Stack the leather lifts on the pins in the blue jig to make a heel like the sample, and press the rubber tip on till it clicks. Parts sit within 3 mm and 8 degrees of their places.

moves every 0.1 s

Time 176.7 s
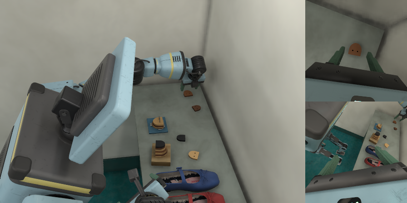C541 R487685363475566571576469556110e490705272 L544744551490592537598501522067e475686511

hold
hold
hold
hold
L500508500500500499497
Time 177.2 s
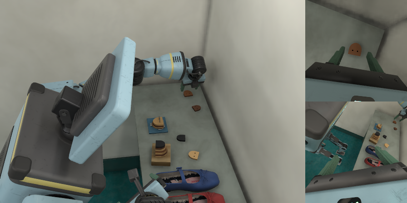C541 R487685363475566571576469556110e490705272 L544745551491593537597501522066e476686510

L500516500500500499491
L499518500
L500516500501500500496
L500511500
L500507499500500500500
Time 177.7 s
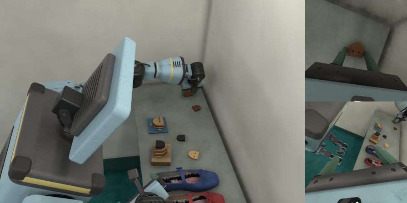C541 R487685363475566571576469556110e490705272 L544753551491592538597500522054e475690511

L500503500
hold
L500500500
L500500500500500500484
hold
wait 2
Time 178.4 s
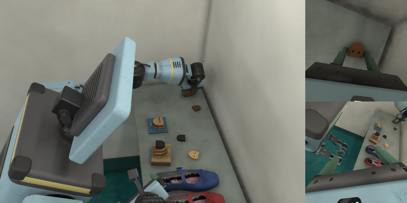C541 R487685363475566571576469556110e490705272 L544753551491592537597500522054e476691510

hold
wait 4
L500500500500500500490
hold
hold
L499489499500499500500
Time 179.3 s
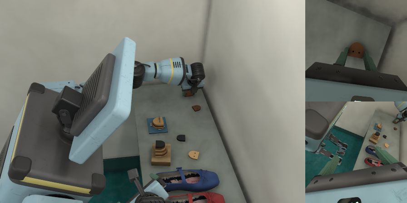C541 R487685363475566571576469556110e490705272 L544753551491592537597501523045e476691510

L497477497500497500500
L490468488500491500500
L483467477500483500500
L476472469500476500500e487479512
L472480463499472501500
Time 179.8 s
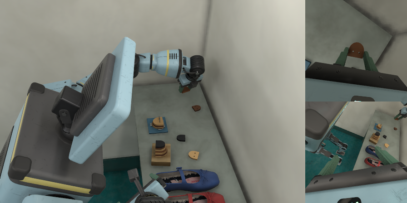C541 R487685363475566571576469556110e490705272 L536738540482592534587499549045e470681516

L469487460499470501500
L469491458499468501500
L469495457499468501500
Re500499500 L469497456499468500500e489493508
L469498456500468500500e488487507
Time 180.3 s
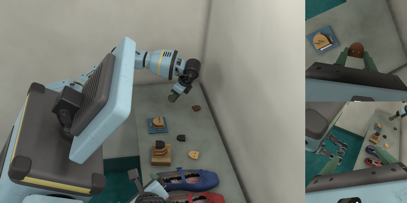C541 R487685363475566571576469556110e490705272 L522734520468592520552500585045e464678521

L469499456499467501500e489489507
L469501456499467501500e486495509
L471501457499468500500e486499510
L476501464499473500500e487501509
L482501472499480501500
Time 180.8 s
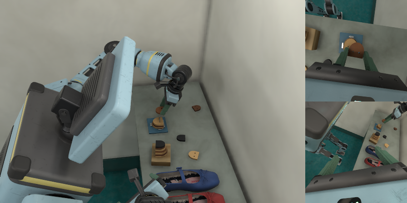C541 R487685363475566571576469556110e490705272 L506734497462593499496500600045e456675525

L490505483499488501500
L496506492499494500500
L499504498
L499502499
L500501500
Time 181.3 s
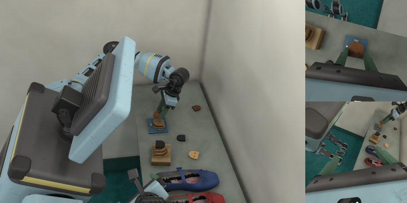C541 R487685363475566571576469556110e490705272 L505736493462592495487500599045e455676527

L500501500
hold
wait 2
L500503500
L500505500
L500506500
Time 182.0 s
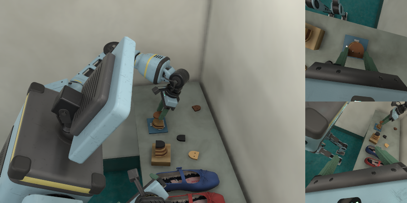C541 R487685363475566571576469556110e490705272 L505737493462592495487500599045e455676527

L501505499
L501505499
L500505500
hold
L500501500
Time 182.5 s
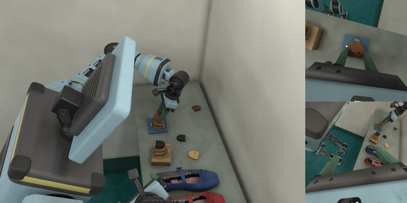C541 R487685363475566571576469556110e490705272 L505740493462592495487500599045e455677527

hold
hold
L500505500
L500509500
L500512500
L500512500
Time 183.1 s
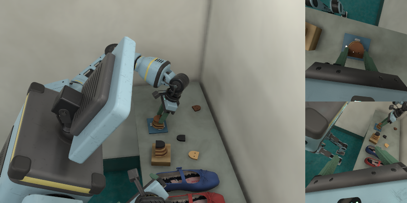C541 R487685363475566571576469556110e490705272 L505743493462592495488500599045e456679526

L500509500
L500505500
hold
hold
L500501500500500500517
hold
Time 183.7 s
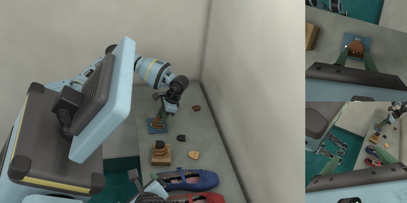C541 R487685363475566571576469556110e490705272 L505745493462592495488500599049e456680526

hold
hold
L500493500500501500500
L501481499500502500500
L504477496500510500500
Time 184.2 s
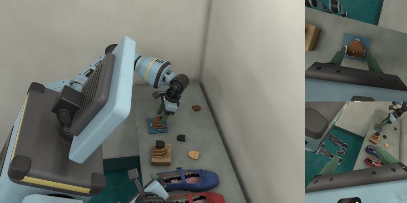C541 R487685363475566571576469556110e490705272 L505742493462592495489500599062e456679526

L508483491500525499500e514489489
L512491487500535499500e519490485
L514496486500538499500e520493484
L514499487500538499500e517497486
L515500486500538498500e515497487
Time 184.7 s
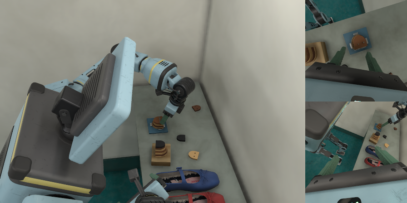C541 R487685363475566571576469556110e490705272 L511737487467593516546501589062e465674520

L515501485500538499500e513497488
L515500485499538499500e511496489
L515501485499538499500e509495490
L516500485499538499500
L516499483499538500500
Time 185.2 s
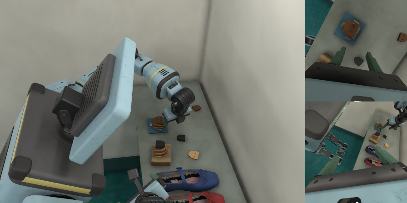C541 R487685363475566571576469556110e490706272 L519737479487594532593500537062e471673514

L516500483499537500500
L516501482498538500500
L515500483498538500500
L515500482499538500500e502497497
L515500482499538500500
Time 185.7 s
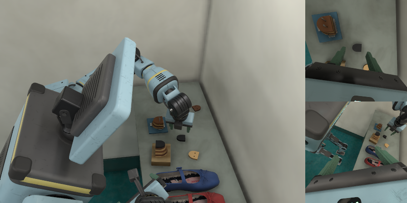C541 R487685363475566571576469557110e490705272 L528737470510595530595500468062e473672511

L515500481499538501500
L515500481499538501500
L515500481499538501500
L514500481499538501500
L513500480499538501500e502501498
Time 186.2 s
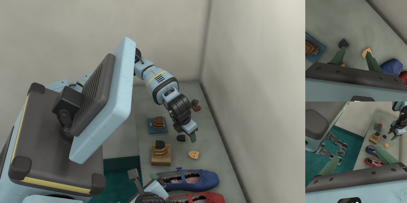C541 R487685363475566571576469556110e490705272 L536737460525596515551501414062e474674511

L513500480500538501500e503502497
L513502480500538501500e504503496
L512505481500538502500
L510508483500534502500
L508514486500527501500
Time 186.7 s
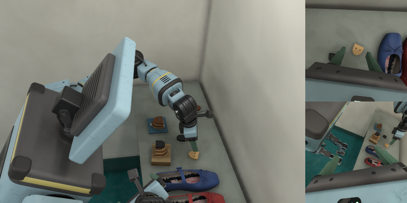C541 R487685363475566571576469556110e490705272 L542739450526596498491500400062e477676508

L505516491500517500500
L502513496500508500500
L501508499
L501504500
hold
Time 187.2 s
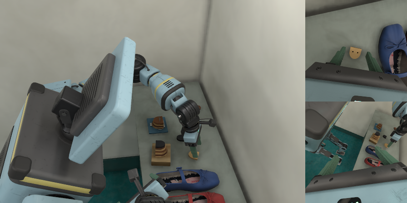C541 R487685363475566571576469556110e490705272 L544745447524597492469500405062e478680507

hold
hold
L499508500500500500497
L500516500500500500491
L500519500
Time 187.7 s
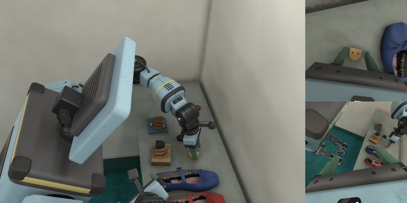C541 R487685363475566571576469556110e490705272 L544749447524597492469500405053e478682507

L500516500500499500496
L500511500
L500506500
L500502500
L500501500
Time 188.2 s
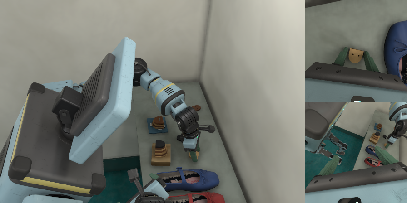C541 R487685363475566571576469556110e490705272 L544754447524597492470500405049e479684506

L500500500500500499484
hold
hold
L500500500
hold
L500500500500500500490
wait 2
L499488501
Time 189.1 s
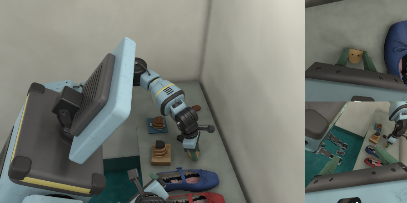C541 R487685363475566571576469556110e490705272 L544753447525597493470500405040e479684507

L497476504
L490467513500497500500e489479511
L481467523500494501500e481479520
L475472533500491501500
L471482538500490501500
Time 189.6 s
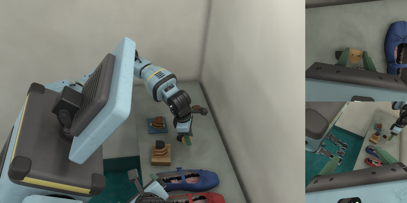C541 R487685363475566571576469556110e490706272 L535738458526597495480500402040e470676515

L470487540500490500500
L468492541500490501500
L468495541500489501500
L468497542500489500500e456502525
L468499542501489500500
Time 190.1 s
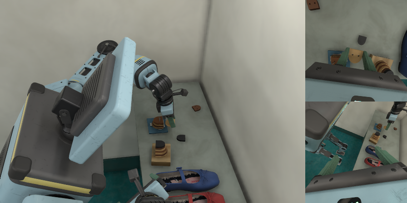C541 R487685363475566571576469556110e490705272 L518734480527596500499500400040e448676530

L469500540500489501500
L474501533500491501500
L480502525500494501500
L489503515501496500500
L495505507
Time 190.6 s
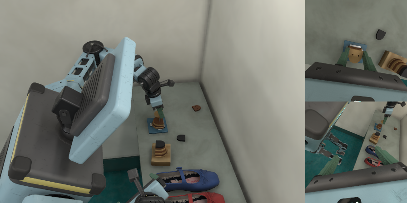C541 R487685363475566571576469556110e490705272 L507735493526597503512500401040e430680537

hold
L500502500
L500501500
L500501500
hold
hold
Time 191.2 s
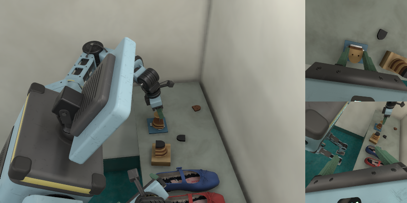C541 R487685363475566571576469556110e490705272 L507736494526597504512501401040e430681537

L500503500
L500506500499500501500
L500507500
L501506500
L500505500
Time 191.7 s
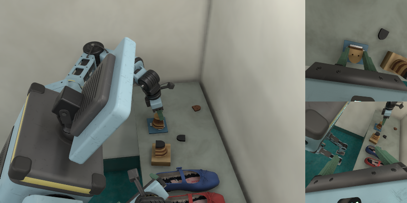C541 R487685363475566571576469556110e490705272 L507739494525597503512500401040e430681537

L500505500
hold
hold
hold
L500506500
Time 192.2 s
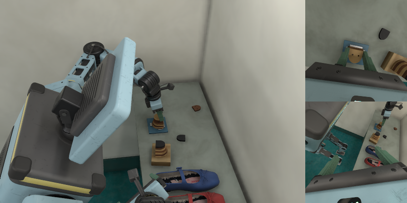C541 R487685363475566571576469556110e490705272 L507740494525597503512500401040e430682537

L500511500
L500510500
L500505500
hold
hold
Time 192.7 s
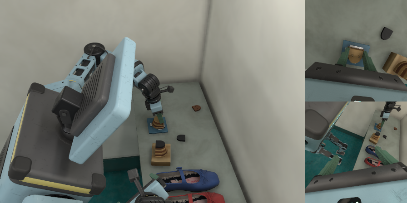C541 R487685363475566571576469556110e490705272 L507744494525597503512500401040e431683537

L500500500500500500517
hold
hold
hold
L501499500
L503490502500499500500
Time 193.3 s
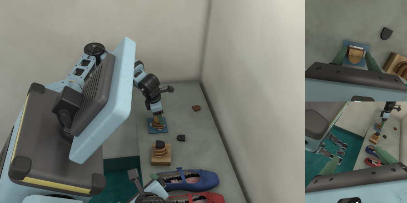C541 R487685363475566571576469556110e490705272 L507744494525597503512500401057e431683537

L508482505500498499500e502492498
L523484515500496498500e509492497
L539491524501494497500e517493495
L546496528501494497500
L547498529501493497500
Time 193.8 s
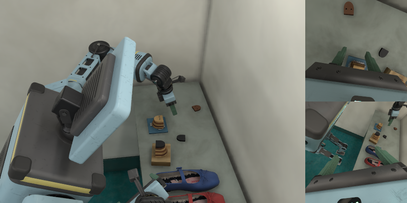C541 R487685363475566571576469556110e490705272 L524737504528596506521500402057e437680535

L547499530501493497500
L547501530501493496500
L547504529501493496500
L544507528501493496500e531500485
L535511522501494497500
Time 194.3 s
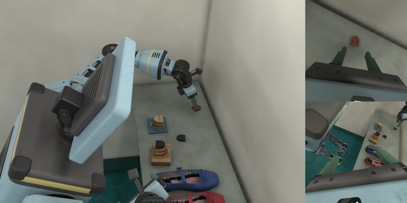C541 R487685363475566571576469556110e490705272 L548739520532594511534500406057e453680528

L525514516502496498500
L513514508
L505510503
L500506500500500499500
L500503500
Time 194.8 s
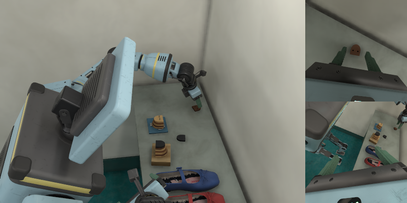C541 R487685363475566571576469556110e490705272 L552745523533593513536501407057e458682525

hold
hold
hold
L499508499500500500497
L499516499500499500491
L500519500
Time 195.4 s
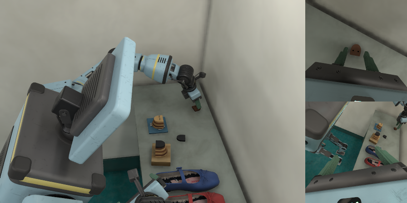C541 R487685363475566571576469556110e490705272 L552747523533593513536501407048e458684525

L500516500500500500496
L500511500
L500506500
L500503500
hold
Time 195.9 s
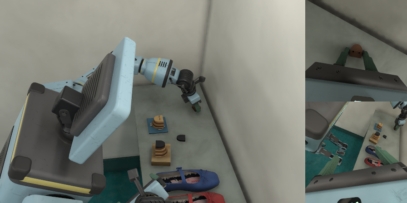C541 R487685363475566571576469556110e490705272 L552753523533593514536501407044e459686525

hold
L500500500500500500484
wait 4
L500500500500500500490
hold
hold
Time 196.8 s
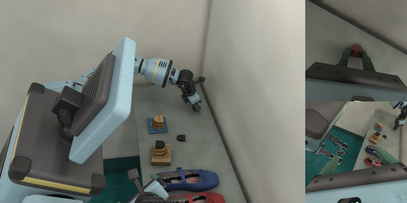C541 R487685363475566571576469556110e490705272 L552754523533593514536501407035e459686525

L500487500500499500500
L498474499500496500500
L492464496500486500500
L485464493500475500500
L481470492500467500500e498482499
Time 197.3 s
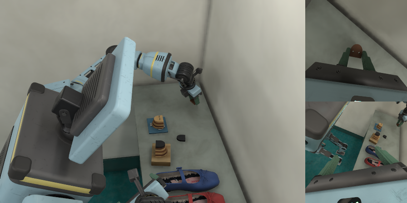C541 R487685363475566571576469556110e490705272 L548739521529593522559500419035e457680526

L479482491500464500500e502485496
L479489490500463500500
L478495490500463500500
L479495489499463500500
L478499489499463500500
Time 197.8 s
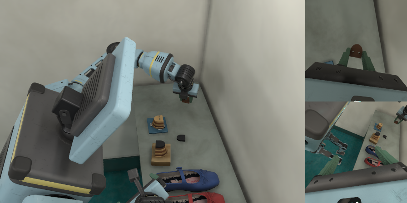C541 R487685363475566571576469556110e490705272 L536734515509593535597500475035e459675524

L478500489500463500500
L478500488500463501500
L478500487500463501500e507497494
L478501487500463500500e506497495
L478500486500463500500
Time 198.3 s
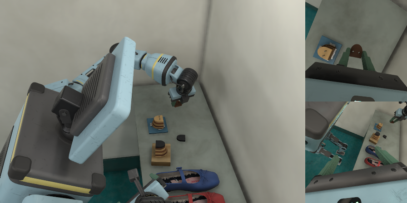C541 R487685363475566571576469556110e490705272 L526734509487593534594500535035e463674521

L478501486499463500500
L479500486500463500500
L479500486500463500500
L479500485500463500500
L480500485499463500500e492501506
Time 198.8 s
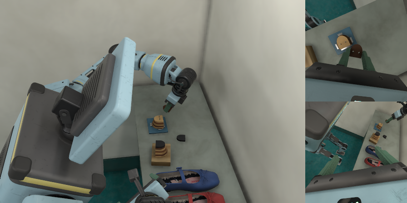C541 R487685363475566571576469556110e490705272 L513734500467593516544500590035e461676522

L480500485499463500500e489501508
L481500486500464500500e487501509
L484501487500470501500e488501508
L489502490500477500500
L494504494500486500500
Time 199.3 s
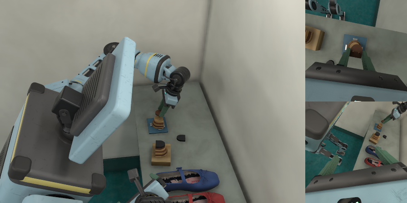C541 R487685363475566571576469556110e490705272 L505734494463593497491500600035e455677526

L497505497499493500500
hold
L500502500
hold
L500501501
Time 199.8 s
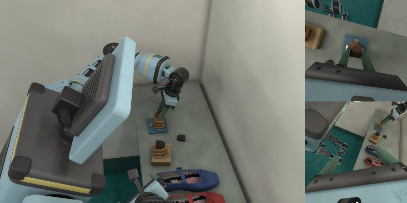C541 R487685363475566571576469556110e490705272 L505736493463593495488501599035e454678527

hold
hold
hold
L500503499
L499506499
L499507499
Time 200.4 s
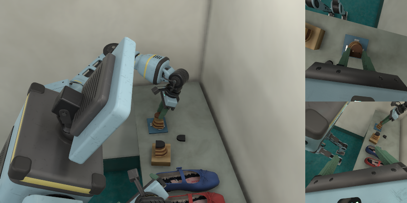C541 R487685363475566571576469556110e490705272 L505737493463593495488501599035e454678527

L500505500
L501505500
L501505500
L500503500
hold
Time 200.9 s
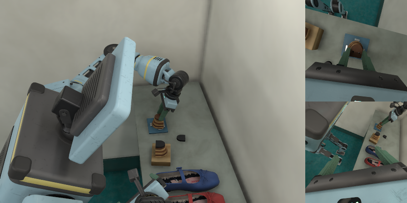C541 R487685363475566571576469556110e490705272 L505740493463593495488501599035e455679527

hold
L500502500
L500504500
L500505500
L500504500
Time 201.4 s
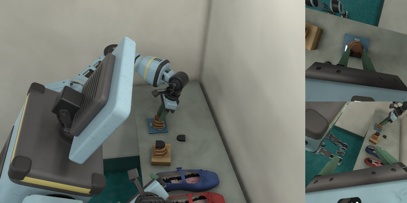C541 R487685363475566571576469556110e490705272 L505741493463593495488501599035e455680527

hold
hold
L500501500500500500517
hold
hold
hold
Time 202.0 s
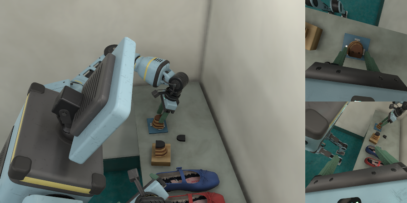C541 R487685363475566571576469556110e490705272 L505742493463593495488501599052e455680527

L500498500
L501491499500505500500
L503486498501511500500
L505489497501522499500
L508495496500532499504
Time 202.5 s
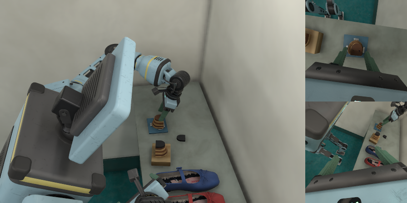C541 R487685363475566571576469556110e490705272 L506738493463593500499500600052e457678526

L509498495500537500500e513494490
L510500494500538500500e513494490
L511500494500538499500e510496492
L511500494500538499500e507496494
L511500494500538500500
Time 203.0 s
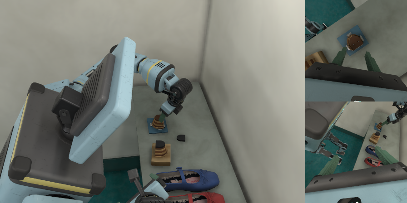C541 R487685363475566571576469556110e490705272 L511737490474594524568500573056e463676521

L511500494500538500500
L511500493500537500500
L512500493499537500500
L512500492499538500500
L511500492499538500500e497498502
